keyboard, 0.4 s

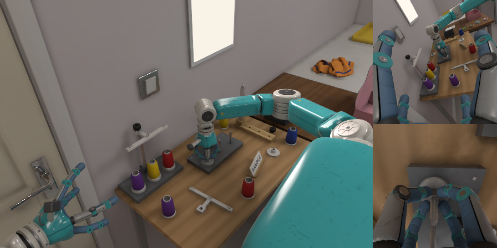R 37 775 869, 1 100 1, -5 -1 100, 18, tips 0 -15 122, 14 0 122, 0 16 122, -17 0 123. L -235 497 442, 57 11 82, 79 -33 -51, 126, tips 0 73 123, 73 0 123, 0 -73 123, -73 0 123. Base. Camera 821, -3 58 82, 100 5 0

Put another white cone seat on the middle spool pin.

R> a1 r65 w3 i1 j1 z25 thumb 0 -11 1 index 12 0 1 middle 0 10 1 ring -9 0 1
